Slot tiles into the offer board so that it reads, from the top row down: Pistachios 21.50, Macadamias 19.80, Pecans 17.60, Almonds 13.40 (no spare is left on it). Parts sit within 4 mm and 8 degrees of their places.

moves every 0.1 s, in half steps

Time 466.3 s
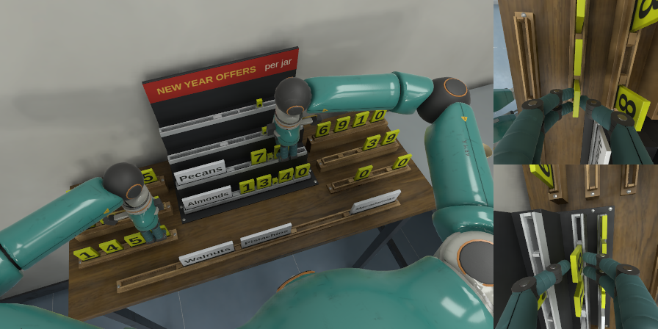C556 R514668377496598520525521405020t500482645i512519646m488519646e591617364 L435684326500600500471500596003t500511645i512492646m488491646e391613267

hold
Rt500498500 L500498500
Rt500497500 L500480500
R500498500 L504462502
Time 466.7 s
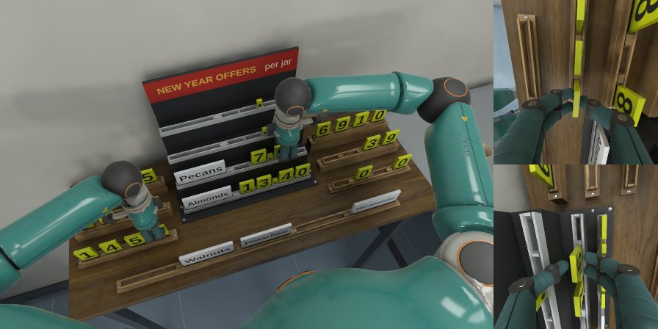C556 R514668377496598520525521405022t500480645i512519647m488519646e591617364 L435681326500600500471500596003t500511645i512492646m488491646e391612267

Rt500497501 L522458513
R499494502 L544462524502500501500
R499476502t500498501 L559466534504500500500e519488555
R506458501 L566466538504500500500e527486565
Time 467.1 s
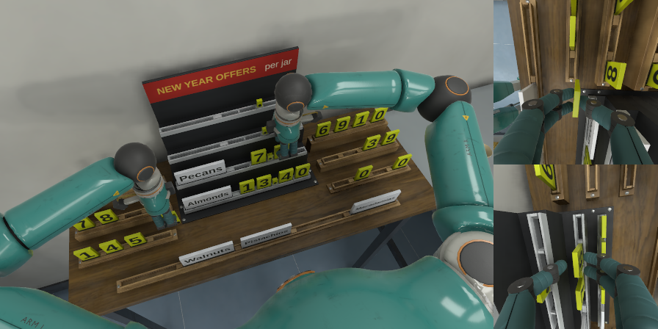C556 R514664377496598520525521405024t500478646i512519647m488519646e591616364 L445673332500600502471498596003t500511645i512492646m488491646e394610274

R535464497496498500500t500501500 L569468541504500502500e530488569
R567478491492498498500 L571470542504500502500
R591492488490500497500 L571472545504500500500
R600500483490498497500 L570470547504502500500
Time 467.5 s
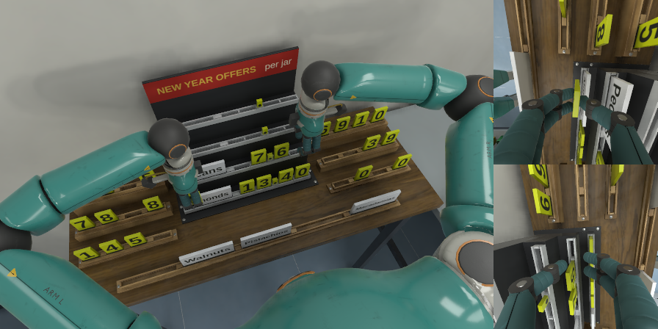C556 R530660375497599515526515405023t500479646i512519647m488519646e602614361 L460667342499600505471495596003t500511645i512492646m488491646e402608289

R601510482490498497500 L569474546504500502500
R600518483490498497500 L571476547504500500500
R598528484489498499500e590500451 L569480546504500500500
R598536484487498498500e586496445 L567482549506500501500
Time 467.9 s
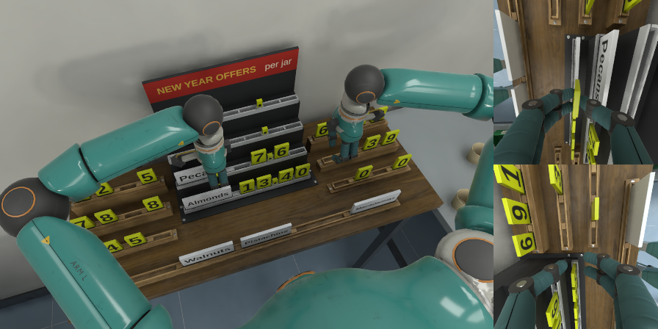C556 R551664371498600508527508404023t500479646i512519647m488519646e623614352 L475662352498600508471492595003t500511645i512492646m488491646e413606303

R594542487488498496500 L568486552
R590548490490498497500 L565492553504500500500
R573544492492500498500 L550502548504500502500
R552536495492500498500 L535510538504500502500
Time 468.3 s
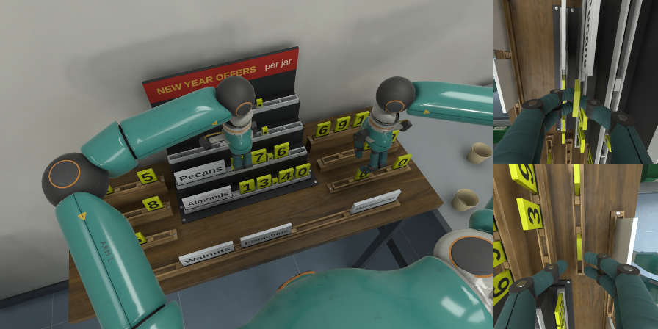C556 R569674369499600501528501404023t500479646i512519647m488519646e637614340 L487661363497599510471489595003t500511645i512492646m488491646e426605314

R526522497 L516508522
L504504506
R500500500
hold
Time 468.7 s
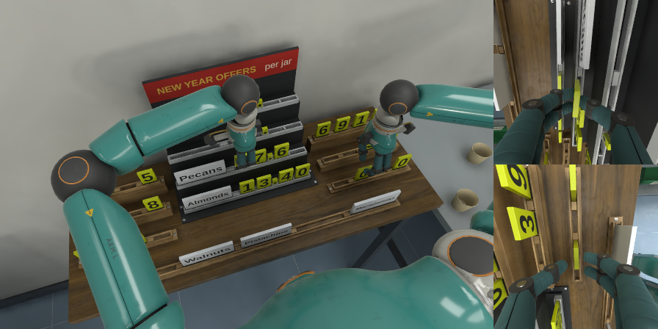C556 R571676368500600500529500404023t500479646i512519647m488519646e639614338 L489661364497599511471488595003t500511645i512492646m488491646e429606316

R500502500t500505500i500496500m500496500 L499500502
R500518500t500506500i500495500 L498506508500498500500
R500532500t500506500i500495500m500496500 L496514512500496500500
R502532501t500506500i500495500m500496500 L497518510500496500500
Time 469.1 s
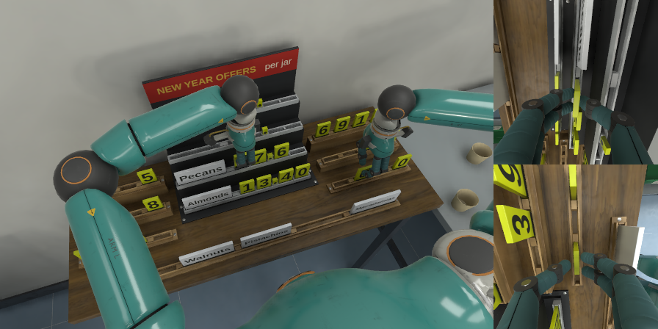C556 R571680369500600500529500404013t500485646i512515647m488515646e639615338 L488663366496599511470488595003t500511645i512492646m488491646e429607316

R500524500t500506500i500495500m500496500 L498518504
R500514500t500506500i500495500m500496500 L500518500e498500499
R500508500t500506500i500495500m500496500 L499518502502500501500
R500504500t500501500i500499500m500495500 L498516504510500503500
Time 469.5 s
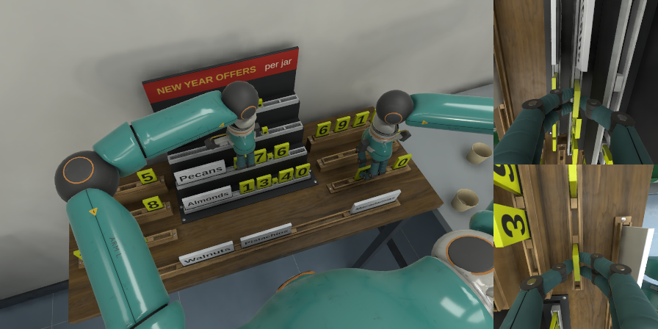C556 R572683369500600500529500404004t500490647i512511647m488512647e639616339 L488667367496599513469487594003t500511645i512492646m488491646e429607317

Rt500506497i500495498m500497499 L500514504518500505500
Rt500511494i500491496m500493497 L498508504514500503500
Rt500516492i500488495m500490495 L499502502i500511496
hold
Ri500487495m500489496
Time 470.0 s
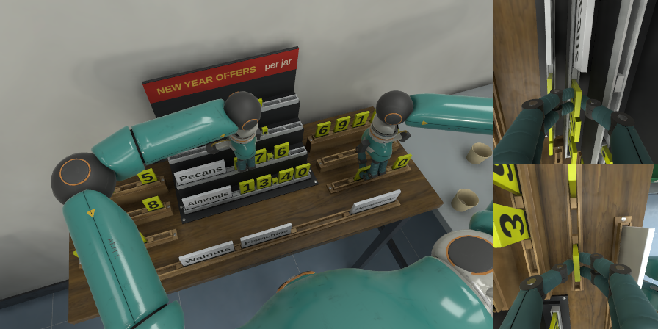C556 R572683369500600500529500404002t500491645i512511647m488511646e639616339 L488668367494598520470479593003t500511645i512492646m488491646e428608316

R500496500 Lt500489495i500508497m500508497
R500480500 Lt500496498i500503499m500503499
R497464501 Lt500501500i500499500m500499500
R489464504502500501500 L499500502t500502500i500498500m500498500
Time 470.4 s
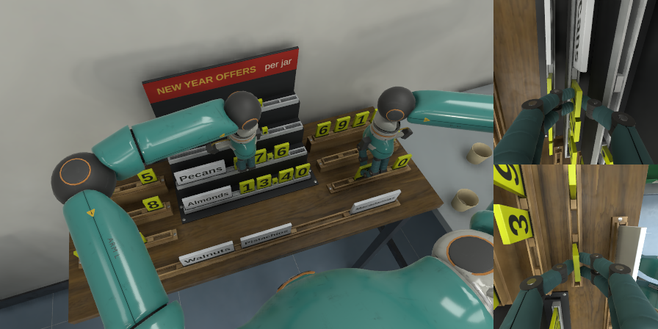C556 R571679368500600500529500404002t500491645i512510647m488511647e639615338 L488668367494598520470479593005t500513645i512491646m488491646e428608316

R482474504 Lt500503500i500496500m500496500
R475480505503500499500 Lt500503500i500496500m500495500
R472478506 L500494500t500507500i500491500m500492500
R472478506502500501500 L500474500t500505500
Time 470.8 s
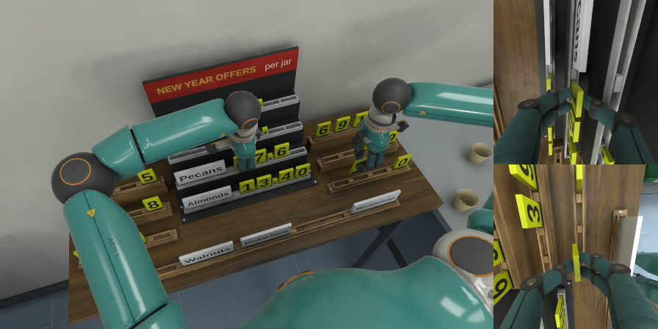C556 R566674370500600502529502404002t500491645i512510647m488511647e636615342 L488668367494598520470479593015t500517646i512486646m488485646e428607316

R472480506504500502500 L496458496m500495500
R470480505e478494518 L471464477497500501500
R469480504503500499500 L444480456
R466480505503500499500 L421494444496500498500
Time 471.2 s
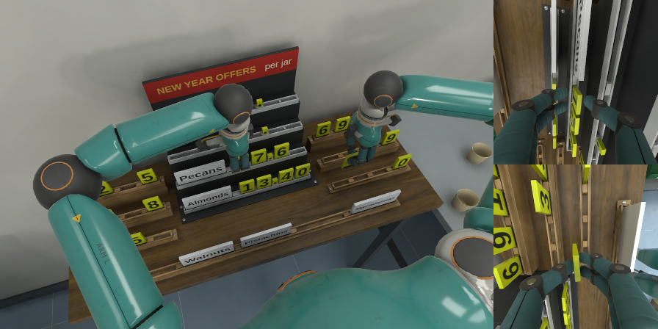C556 R560669371499600503529504404002t500491645i512510647m488511647e631615346 L482661363494598519470480593023t500521646i512481646m488481646e422604311

R468482506504500502500 L410504443494500499500
R470482507 L407506444492500498500
R468484506502500501500 L407508444492502498500
R466484505502500501500 L404510447494502499500
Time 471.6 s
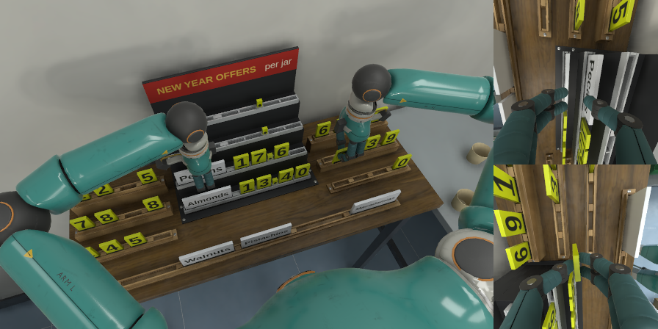C556 R553666372498600505529505404002t500491645i512510647m488511647e625615350 L462662350496599515470484594023t500521646i512481646m488480646e406605295

R466484505504500500500 L405512448494500499500e444504411
R466484505 L405512448494500499500e454500410
R468488506502500501500 L404512450494500499500e459504408
R468488506502500501500 L404514450494500499500e467506410
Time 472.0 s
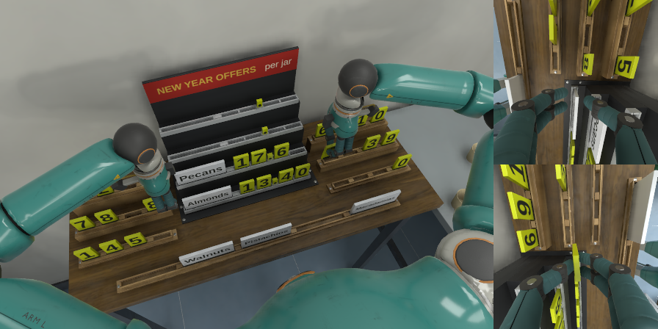C556 R546662373498600507529507404002t500491645i512510647m488511647e619615354 L441665338497599511470489595023t500521646i512481646m488480646e395606275

R466490505504500502500 L405516452494502499500e475502411
R463492506m500489494 L404518450494502499500
R463492506502500501500 L406516450494500499500
R465494507503500499500 L404520451494500499500
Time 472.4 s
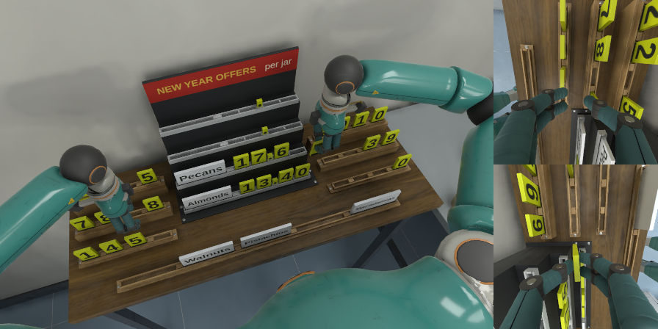C556 R538660375497600509528509405002t500491645i512510647m488511646e612615358 L420668327498600507471493595023t500521646i512481646m488480646e391607256

R465496507504500500500 L404522454494500499500
R463498506 L404524454494500499500
R465500507504500502500e469492509 L408524456494500499500
R470502507e474494507 L422526463496502500500
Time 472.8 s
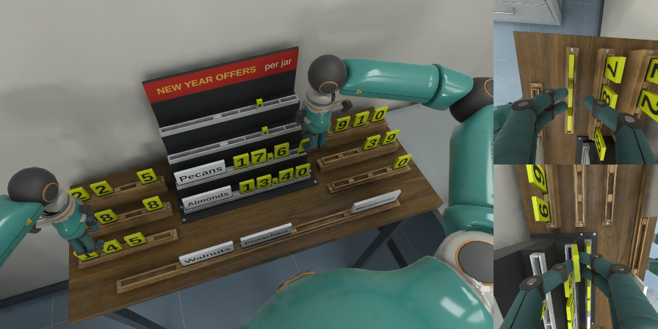C556 R530660376497599511528512405002t500491645i512510647m488511646e604614360 L399674317499600502471498596023t500521646i512481646m488480646e391607242

R478502504 L441526475496502500500
R487504503 L469518486
hold
L500500500
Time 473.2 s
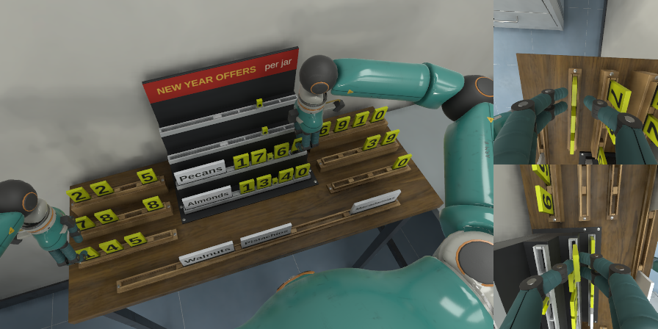C556 R527660377497599512528512405002t500491645i512510647m488511646e602614361 L391677313500600500472500596023t500521646i512481646m488480646e391607240

hold
L500502500t500496500i500504500m500503500
R499508506499504497500 L501516498501498498500t500495500i500505500m500504500
R499514511498506495500 L502530496t500495500
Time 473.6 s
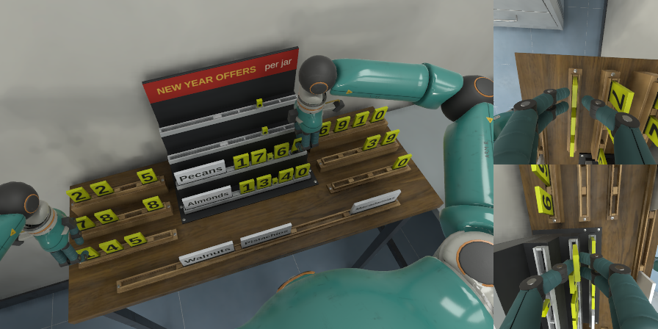C556 R527661378498599511527511404002t500491645i512510647m488511646e601614361 L392679313500600500471500596016t500517646i512484647m488483646e391607240

R497518510499506497500 L502530496t500495500i500505500m500504500
R497518505 L502524501t500495500i500505500m500504500
R499518502500500500500 L502514501t500495500i500505500m500504500
R500518500 L500508500t500495500i500505500m500504500
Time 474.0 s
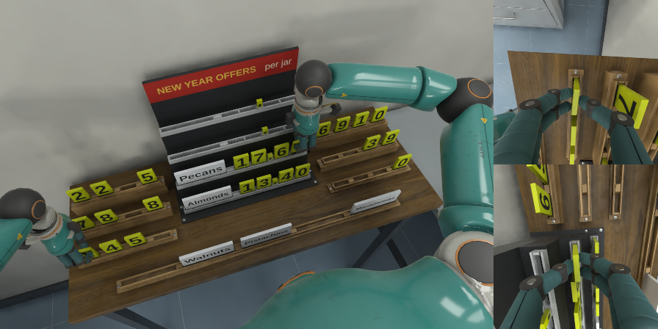C556 R526665379499599511525511404002t500491645i512510647m488511646e600616362 L392684313500600500471500596006t500511646i512489647m488487646e391608240

R499516502512500504500 Lt500497500i500505500m500504500
R498514504520500505500i500487494m500489496 Lt500499499i500501499m500499500
R498506504513500505500 Lt500493497i500505498m500503499
R499502502505500503500 Lt500487494i500509496m500507497
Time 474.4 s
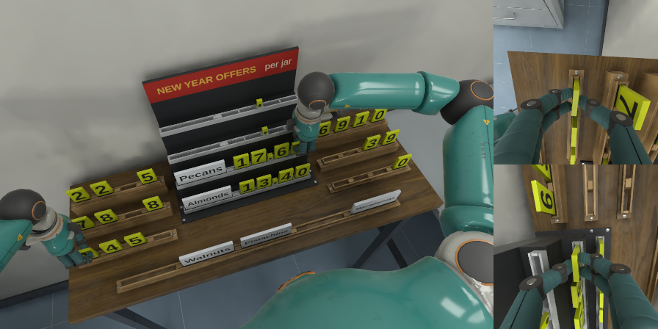C556 R526667380496598520525521405002t500491646i512510646m488511646e602617362 L392684313500600500471500596004t500510645i512489647m488488646e391608240

Lt500484493i500512495m500511496
Lt500486493m500511495
Rt500511495i500490496m500492497 L500498500i500513494
Rt500504499i500497499m500497500 L500480500
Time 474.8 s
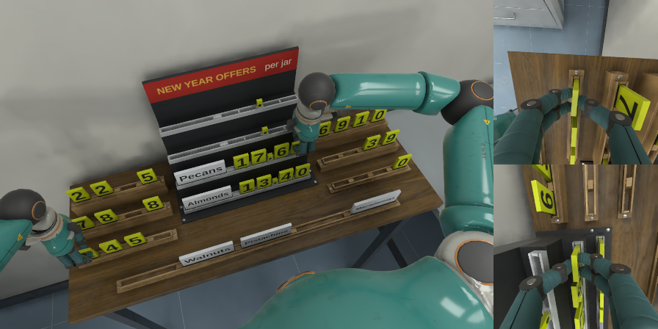C556 R526667380496598521525521405003t500490646i512510646m488511646e602617361 L392684313500600500471500596003t500509645i512490647m488489646e391608240

Rt500499500i500501500m500501500 L499458502
R501500503t500498500i500502500m500502500 L501436507502500501500
Rt500497499i500503500m500504500 L504422513
Rt500497499i500504500m500504500 L515412523502500501500
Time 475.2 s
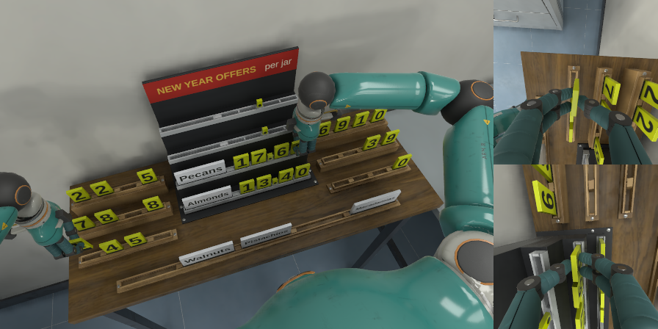C556 R526667380496598521525521405009t500487646i512513647m488514646e602617361 L392669315500600501471499596003t500509645i512490647m488489646e391607239

R500496500t500491499i500508500m500508500 L529410531
R500476500m500505500 L545414540502500501500
R503456499t500495500 L557426547502500501500e502486555
R521460493498500499500 L569438550504500502500
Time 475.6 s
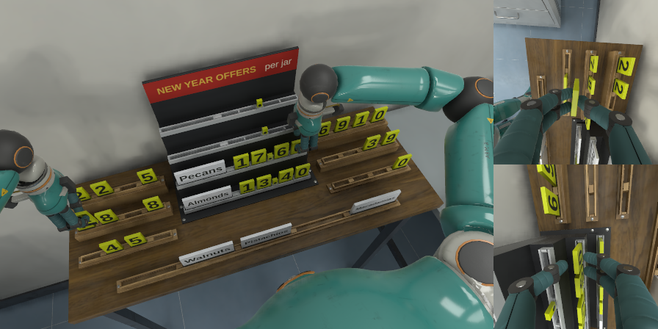C556 R527661380496598521525521405023t500479645i512520647m488519646e602615361 L403651324499600503471497596003t500509645i512490647m488489646e391605248

R544478484496500498500 L576448554
R558492473495498497500m500501501 L584462556502502501500
R563498469492498498500 L586470557
R565504465492500498500 L586478557503500499500
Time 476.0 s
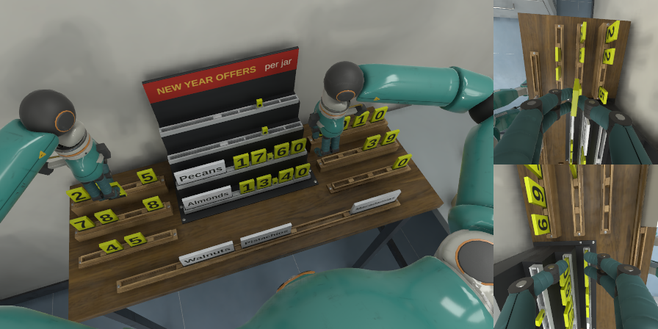C556 R539659374497599516526517405023t500479645i512520647m488520647e613613357 L421643336498600505472495596003t500509645i512490647m488489646e394602264

R565506464492500498500 L587482558504500500500
R565508464492498498500 L590488557
R565510465492498498500 L590492557e538486580
R563512464494498499500 L588498556503500499500
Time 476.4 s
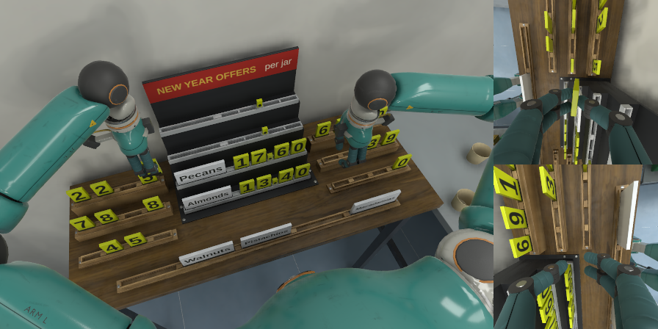C556 R554661366498599511527512404023t500479645i512520647m488520647e626612349 L440641349498600506472493596003t500509645i512490647m488489646e400600282

R563516464494500499500 L591500555504500500500
R563518464492500498500 L591506555504500502500
R561518464492498498500 L591506555504500502500
R561520464492498498500 L589510554
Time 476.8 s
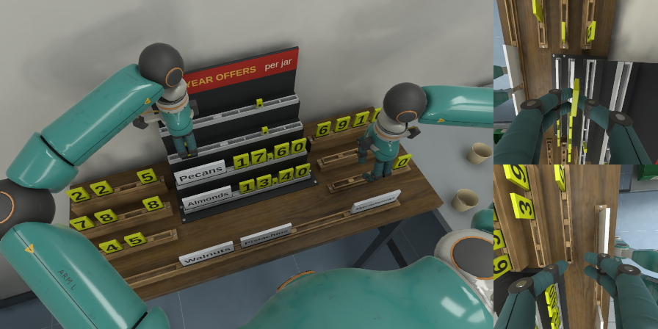C556 R567665358499600507528507404023t500479645i512520647m488520647e639610338 L460642361497600509472491595003t500509645i512490647m488489646e412599299

R558524464492500498500 L590512552504500500500
R556532464492500498500 L592514553e571496558
R553536466494498499500 L589516550504500500500
R540536473496498500500 L578516541
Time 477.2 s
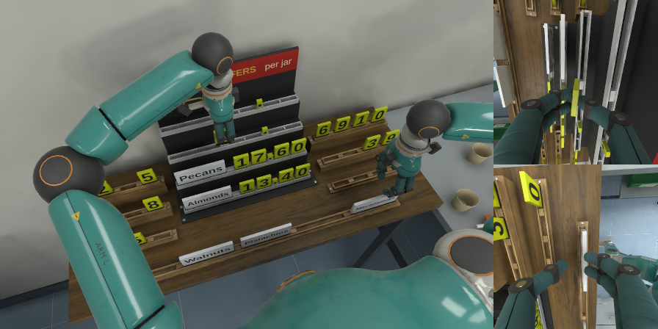C556 R579672350500600502529502404023t500479645i512520647m488520647e648607324 L480645372497599511472489595003t500509645i512490647m488489646e428599312

R526532480496500500500 L559518530502500501500
R512518490 L531510518
R504506497498500499500
hold
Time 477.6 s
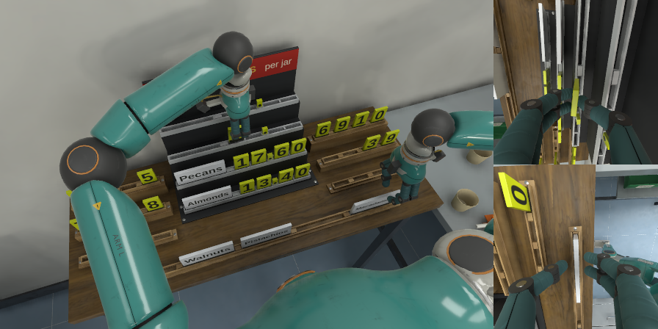C556 R582676348500600500529500404023t500479645i512520647m488520647e650606320 L485647375496599511472488595003t500509645i512490647m488489646e435600317

hold
R499518502t500504500i500496500m500495500 L496506507499494497500
R497534501t500505500i500495500m500494500 L495512515497490496500
R498534499i500495500m500494500 L495518513
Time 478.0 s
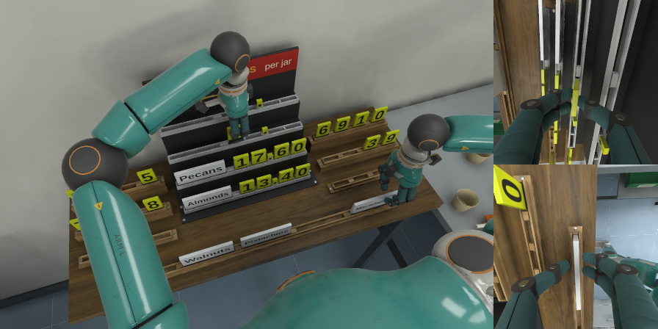C556 R581681348500600500529500404016t500483645i512517647m488516647e649607322 L485649377497599510467490594002t500509645i512490647m488489646e435601318

R500524500t500505500i500495500m500494500 L499518506
R501514498t500505500i500495500m500494500 L500518500
R498506499i500495500m500494500 L500516500502500501500
Rt500505500i500495500m500494499 L498516504512500504500
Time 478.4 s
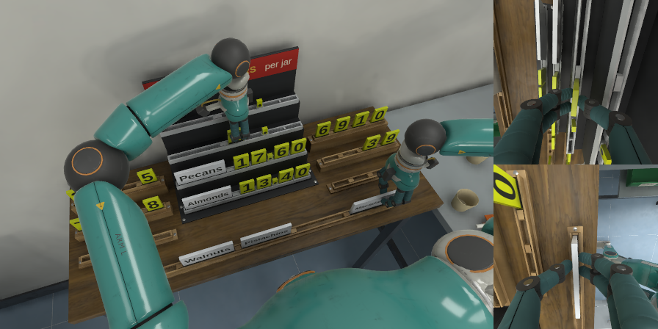C556 R581683348500600500529500404006t500488645i512511647m488510647e649608323 L485652378497599512467488594002t500509645i512490647m488489646e435603318

R500502500t500499500i500495500m500499499 L499514506520500505500
Rt500501500i500499500m500498499 L499508502516500504500
Rt500507497i500496498m500494498
Rt500513494i500493496m500490496 L499500502
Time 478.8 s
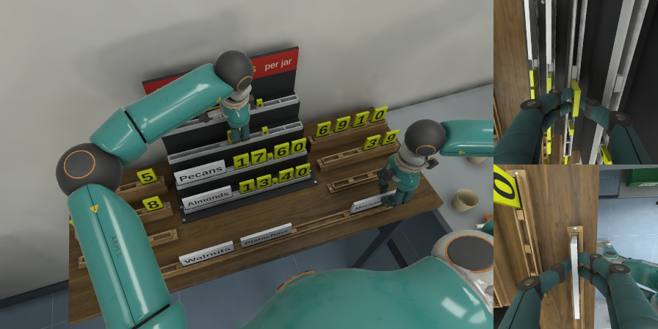C556 R581683348500600500529500404004t500488646i512510647m488509647e649608323 L485654378495598520468479592003t500510645i512490646m488489645e432603317

Rt500516493i500489495m500487495
R500496500t500515493 Lt500489495i500509496m500507497
R500480500 Lt500496498i500503499m500502499
R494462504 Lt500501500i500499500m500499500
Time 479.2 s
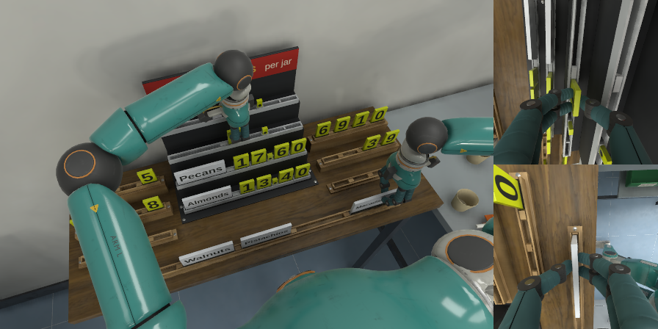C556 R581681348500600500529500404002t500489645i512509646m488509647e649607322 L484654378495598520468479592004t500511646i512490646m488489645e432603317

R468458511502500501500 Lt500502500i500498500m500498500
R438462516503500499500 L499500502t500503500i500497500m500497500
R416464520503500499500e442522589 L499500502t500503500i500496500m500496500
R405462519504500500500e425522595 L500494500t500508499i500493500m500492500
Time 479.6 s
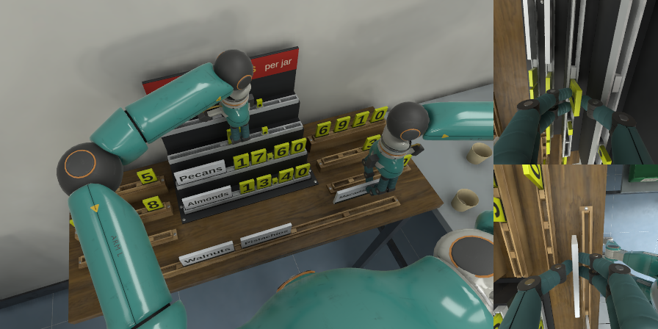C556 R567672352500600502529502404002t500489645i512509646m488509647e642610334 L484654379494598520468479592012t500514646i512486646m488485645e433603317

R402462518504500500500e414518591 L500474500t500507500m500495501
R401462515504500500500e405508582 L495456497i500495500
R401464515 L475464483497500501500m500499501
R399466514504500500500 L452484467494500499500
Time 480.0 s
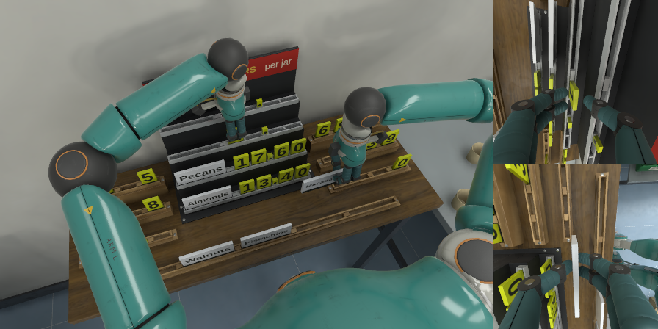C556 R545664355500600504529504404002t500489645i512509646m488509647e622613352 L481647376494598519468480593023t500520646i512481646m488481646e431600315

R398466516504500500500 L436498459492500498500
R399466514504500500500 L429508455492502498500e438500455
R399466514504500500500 L427516454492502498500
R399466514504500500500 L428522457494502499500
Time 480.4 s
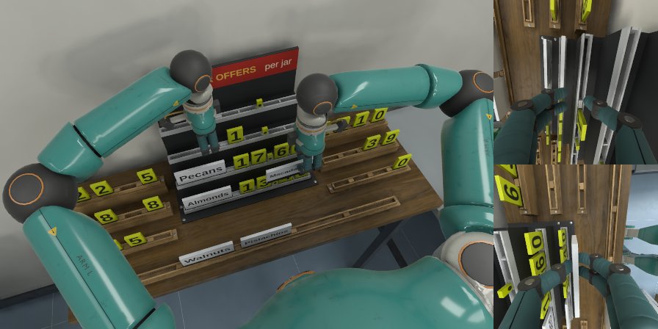C556 R523656358501600507529506404002t500489645i512509646m488509647e598611361 L466649366496599514469486594023t500521646i512480646m488480647e418600306

R399468514504500500500 L428530457492502498500
R399470514 L429532459492502498500
R398470516504500500500e400474494 L430536460492502498500
R396470515e403456480 L432540461492500498500
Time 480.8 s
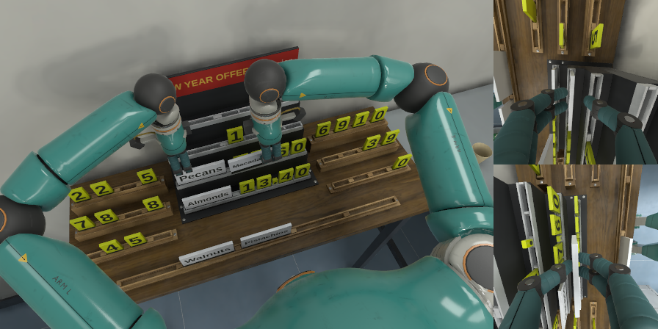C556 R501650361502600509529508405002t500489645i512509646m488509647e575607362 L450656357498600508470491595023t500521646i512480646m488480647e407604295

R396472515504500500500e402456473 L434542462492500498500
R396474515505500503500 L434544462492502498500
R397478518505500503500 L436546463492502498500
R401484519504500500500 L439548465492502498500
